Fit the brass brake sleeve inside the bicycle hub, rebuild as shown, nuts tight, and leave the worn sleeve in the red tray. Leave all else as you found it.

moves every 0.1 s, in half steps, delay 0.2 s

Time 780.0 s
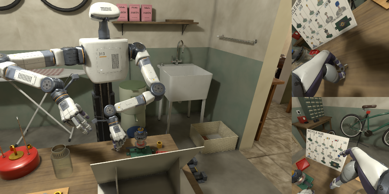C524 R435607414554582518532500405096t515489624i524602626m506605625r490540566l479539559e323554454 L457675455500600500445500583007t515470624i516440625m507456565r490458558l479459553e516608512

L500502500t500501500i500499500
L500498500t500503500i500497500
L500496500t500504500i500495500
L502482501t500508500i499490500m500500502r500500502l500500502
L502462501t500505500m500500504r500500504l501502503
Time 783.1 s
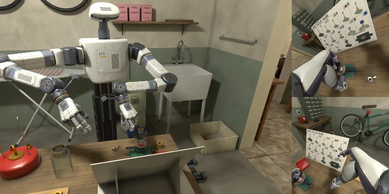C524 R435607413554582518532500405096t515489624i524602626m506605625r490540566l479539559e323554454 L478636453500600500440500580031t516485609i516421609m506457574r490459566l478461559e538589514

L555520494t502482492i502513495m500500497r500500497l501500498
L523532497t500502500i500501500m500501500r499500500l501500500
L508530498t500506500i499494502m500500501r500500501
L500520500l500500502
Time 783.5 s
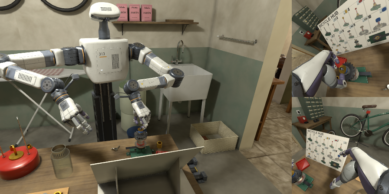C524 R435607413554582518532500405096t515489624i524602626m506605625r490540566l479539559e323554454 L493637451500600500438500578012t516472605i518434604m506456572r490460564l479461558e545587521

L500508500r500500501l500500501
hold
hold
hold
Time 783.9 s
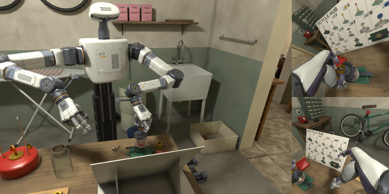C524 R435607413554582518532500405096t515489624i524602626m506605625r490540566l479539559e323554454 L493640451500600500438500578026t516482607i516425608m506456574r490460566l479461560e545588521

hold
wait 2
L500502500t501488500i501512500
L500504500
Li501511500
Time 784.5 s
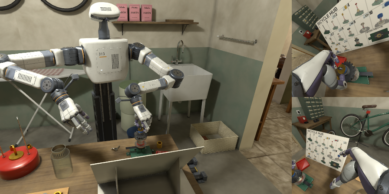C524 R435607413554582518532500405096t515489624i524602626m506605625r490540566l479539559e323554454 L493640451500600500438500578024t516480607i516427608m506456574r490460566l479461560e545588521

Lt501500500i500503500
Lt500502498i501505497m500500499r500500499l500500499
Lt500498497i502508495m500500497r500500497l500500497
Lt500493496i502510494l501500497
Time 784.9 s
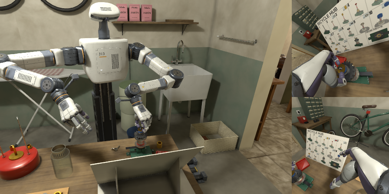C524 R435607413554582518532500405096t515489624i524602626m506605625r490540566l479539559e323554454 L493640451500600500438500578016t517476607i517434608m506456574r490460566l479461559e545589521

Lt500492497i501509496m500500497r500500497
Lt500490496i502513495m500500497r500500497l501499498
Lt500491496m500500497l501499498
Lm500500497r500500497l500500498
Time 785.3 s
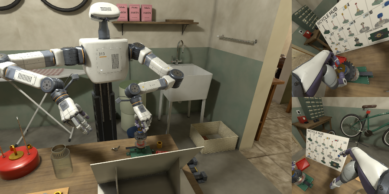C524 R435607414554582518532500405096t515489624i524602626m506605625r490540566l479539559e323554454 L493640451500600500438500578015t517475607i517434608m506456570r490460562l479461556e545589521

L500492500m500500497r500500497l500500498
L500472500
L493454496m500500497r500499497l500499498
L479448488500502500500
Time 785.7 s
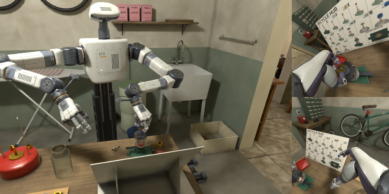C524 R435607413554582518532500405096t515489624i524602626m506605625r490540566l479539559e323554454 L493639451500600500438500578015t518475607i517434609m506456566r490460559l479460554e545588521

L453460476500508500500e474482458
L428480461500516500500m500499498r500499499l500499499e454490444
L415514455500520500500e444504445
L423554458500520500500e445524460
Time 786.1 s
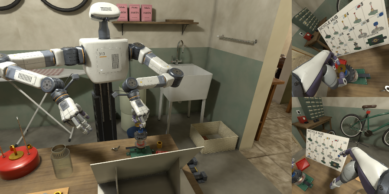C524 R435607414554582518532500405096t515489624i524602626m506605625r490540566l479539559e323554454 L485631447500600500442500581015t518475607i517434609m506456564r490459557l478459552e541585514

L438586467500520500500r499499499e452536478
L453604476500518500500e460544492
L464612483500518500500e465544500
L467614485499518502500e466546503
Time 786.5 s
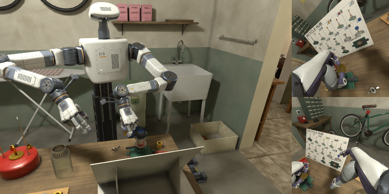C524 R435607413554582518532500405096t515489624i524602626m506605625r490540566l479539559e323554454 L472644440500600501453500588016t518475607i517434609m506455563r490458556l478458551e531591508

L468614483499518502500e461544502
L468610483497516501500e457544502
L473600486498514499500e460538501
L480578490498510499500e467530501
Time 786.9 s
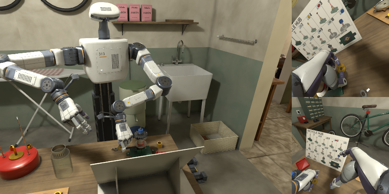C524 R435607413554582518532500405096t515489624i524602626m506605625r490540566l479539559e323554454 L466666437500600501463499593015t518475607i517434609m506455563r490458556l478458551e523599508

L489554495499506502500
L497540498
L500528500
L500514500
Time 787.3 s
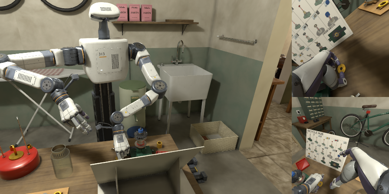C524 R435607413554582518532500405096t515489624i524602626m506605625r490540566l479539559e323554454 L463678435500600500468500595015t518475607i517434609m506455563r490458556l478458551e518604509

hold
hold
Lt499493497i502510495r500499500
L500500500t500498499i501504499
L500498500t500501500i500499500r500501500
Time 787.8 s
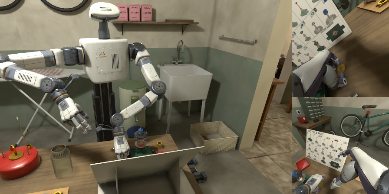C524 R435607413554582518532500405096t515489624i524602626m506605625r490540566l479539559e323554454 L463680435500600500468500595015t518475607i517434609m506455563r490458556l478458551e517604509

L502492501t500504500i500497500r500501500
L502478501t499506501i499494500
L502466501t499506499i499490499m500501505r500501502l500501501
L500472500i499493499m500501506r500501506l501503503
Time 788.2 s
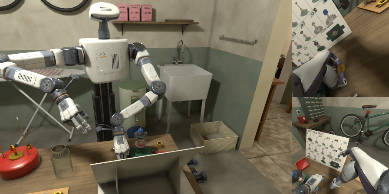C524 R435607413554582518532500405096t515489624i524602626m506605625r490540566l479539559e323554454 L463679435500600500468500595019t518477607i517433609m506455563r490458556l478458551e518604509

L500488500m500500506r500501505l501502505
Lm500500506l500501503
Lm500500506r500500502l500500502
Lr500500502l500500502
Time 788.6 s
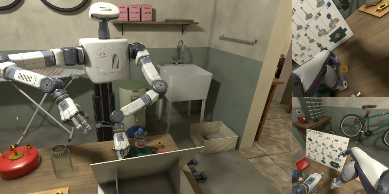C524 R435607413554582518532500405096t515489624i524602626m506605625r490540566l479539559e323554454 L463675435500600500468500595027t517482606i516425608m506456569r490460561l479461555e519603509

Lt500500501i500499502
Lt501504508i499493510
Lt502513515i498482516r500500501
Lt499524515i499476513r500500502l501500501
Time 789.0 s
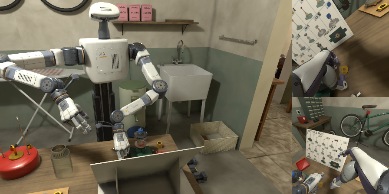C524 R435607413554582518532500405096t515489624i524602626m506605625r490540566l479539559e323554454 L463675435500600500468500595029t517483608i516422611m506456574r490460564l478461557e519603509

Lt499525509i500482506l501500502
Lt498516503i501490501r500500502
Lt499506500i501495499
Lt499502499
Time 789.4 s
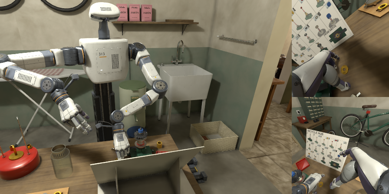C524 R435607413554582518532500405096t515489624i524602626m506605625r490540566l479539559e323554454 L463675435500600500468500595069t516510624i515397624m506456574r490460566l479461559e519603509

hold
L503486502498500503500t499488501i499511501
L510464503494498513500t499484501i499512501e533486511
L517436506491496523500t500485501i500511500e559480526
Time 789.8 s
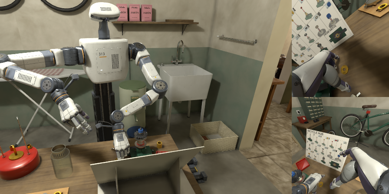C524 R435607413554582518532500405096t515489624i524602626m506605625r490540566l479539559e323554454 L463674436499600500468500595067t515509623i515399625m506456574r490460566l479461560e520603509

L522418511487494529500t500488500i500509499e572478536
L525408513485494533500t500487500i500510500e575478546
L523406512485494536500t500486500i500512500e570478550
L523404512484494537500t500489500i500512500e566480554
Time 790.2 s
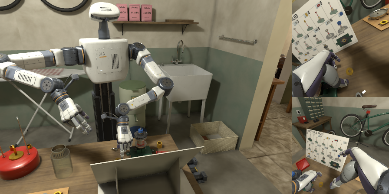C524 R435607413554582518532500405096t515489624i524602626m506605625r490540566l479539559e323554454 L466660437482598491465502594040t515490624i515415625m506456574r490460566l479461560e532599515

L522406513484494537500t500497500i500505500e560482555
L525410513485494536500t501482496i502519496m500500498r500500498l500500498e555482557
L529412513485496536500t500498500i500503500m500500501r500501500l500500501e551484559
L536426517485496536500t501487497i502515497m500500499r500500499l500500499e549488570
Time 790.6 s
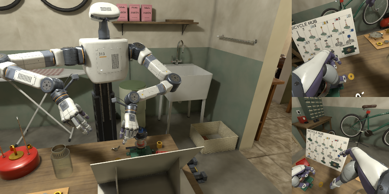C524 R435607413554582518532500405096t515489624i524602626m506605625r490540566l479539559e323554454 L470641439460589480460502592022t515478624i515427625m506456574r490460566l479461559e544595525

L549444527485494536500t499507502i499494502m500500501r500500501l500500501e550492584
L564466534484494537500i499495501e547494601
L578486540484494537500e544494616
L582510543485494536500t500503500e532500617
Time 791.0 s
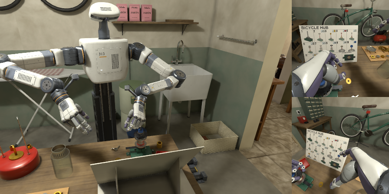C524 R435607413554582518532500405096t515489624i524602626m506605625r490540566l479539559e323554454 L478629443441575470457502590017t515476624i516431625m506456574r490460566l478461559e553593541

L577534539484494535500e515512607
L557550530487496529500
L534552518491498518500
L514544508497498510500
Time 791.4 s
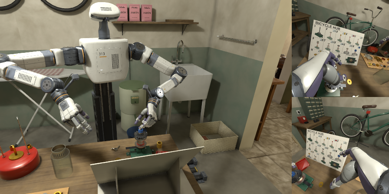C524 R435607414554582518532500405096t515489624i524602626m506605625r490540566l479539559e323554454 L492633450427557461453500588022t515478624i515428625m506456574r490460566l478461560e557594561

L503538502
L500528500
hold
hold
